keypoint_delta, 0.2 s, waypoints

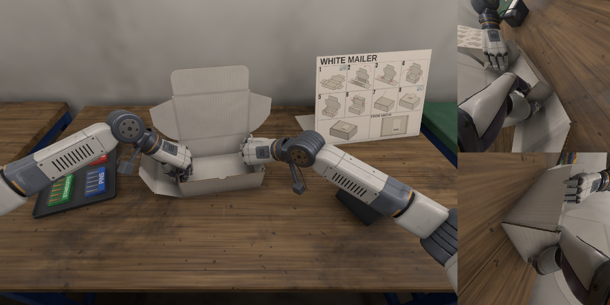R 78 515 504, -3 67 74, -99 6 -10, 3, tips 12 36 123, 19 54 123, 6 54 125, -13 55 122, -28 53 109. L -144 512 405, -6 99 8, -100 -6 -6, 0, tips 17 -40 123, 21 -53 125, 7 -51 125, -12 -47 121, -28 -49 109. Base. Head 0 45. Camera 547, 0 71 71, 100 0 0

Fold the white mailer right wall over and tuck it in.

R501505500495499501504498502t506538479i500483492m499487494r500496499l501499499 L502509507501500490501500490t504465479i499520490m498512493r501504498l500499500 B500500500
